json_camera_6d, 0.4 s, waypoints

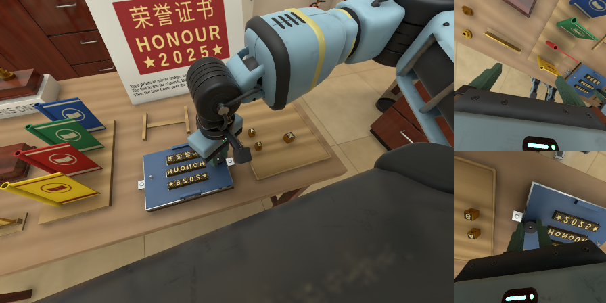R -22 16 441, 0 52 85, -68 62 -38, 25. L -437 13 219, 0 53 85, 85 -45 28, 110. Base. Head -20 58. Camera 426, 0 -53 -85
{"right": {"position": [-0.022, 0.016, 0.441], "rotation": [0.730, 0.586, -0.353, -0.684, 0.622, -0.382], "gripper": 0.025}, "left": {"position": [-0.437, 0.013, 0.219], "rotation": [-0.528, -0.722, 0.447, 0.849, -0.447, 0.281], "gripper": 0.110}, "base": [0.000, 0.000, 0.000], "head": [-0.353, 1.015]}

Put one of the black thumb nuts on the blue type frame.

{"right": {"position": [-0.023, 0.017, 0.442], "rotation": [-0.073, 0.852, -0.518, -0.997, -0.064, 0.036], "gripper": 0.015}, "left": {"position": [-0.436, 0.012, 0.219], "rotation": [-0.517, -0.727, 0.452, 0.856, -0.438, 0.275], "gripper": 0.110}, "base": [0.000, 0.000, 0.000], "head": [-0.352, 1.014]}
